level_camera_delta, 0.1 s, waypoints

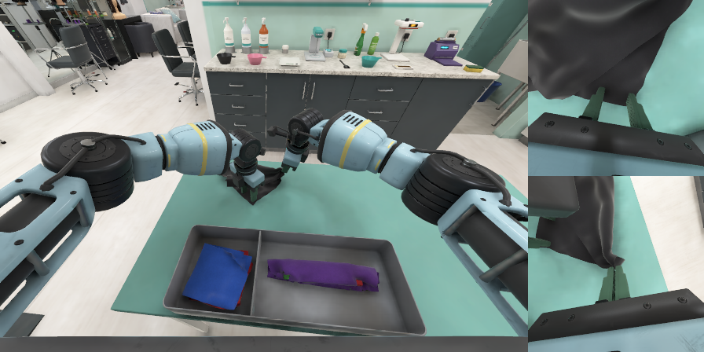R 77 463 487, -16 96 22, 27 -17 95, 2. L -53 514 412, 1 100 -1, 70 -1 -72, 40. Base. Head 0 46. Camera 1348, 0 72 70, 100 0 0

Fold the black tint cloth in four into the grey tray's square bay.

R499501500500501500502 L500504500501500500496 B500501500 E498500
